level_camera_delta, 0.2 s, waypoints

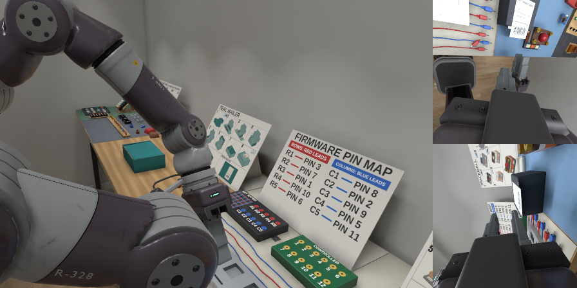R 75 474 324, 87 7 49, -5 100 -5, 27. L 12 367 445, 31 87 -39, 42 -49 -76, 0. Base. Camera 1396, 0 34 94, 100 -1 0

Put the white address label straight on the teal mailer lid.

R518534513502500497500 L500500500 B500499500
